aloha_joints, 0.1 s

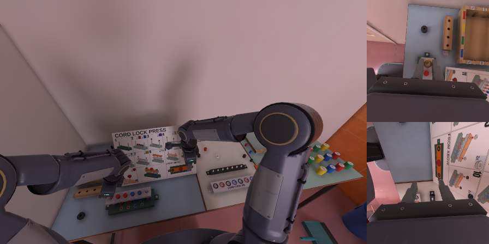R joints -20 28 0 107 -23 55 -55, 419 -105 156, 0 0 -100, 100 0 0, 52. L joints -34 21 -24 125 -48 57 135, 350 264 148, 0 47 -88, 100 0 0, 19. Torso joints 494. Base. Camera 56 -15 736, 76 -14 -64, -18 -98 0
[-0.602, 0.375, -0.427, 2.178, -0.832, 0.998, 2.357, 0.17, -0.353, 0.494, -0.002, 1.862, -0.405, 0.953, -0.956, 0.47, 0.494, 0.000, 0.000, 0.000]

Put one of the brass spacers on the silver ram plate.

[-0.589, 0.414, -0.433, 2.192, -0.850, 0.946, 2.387, 0.00, -0.353, 0.494, -0.002, 1.862, -0.404, 0.953, -0.956, 0.47, 0.494, 0.000, 0.000, 0.000]
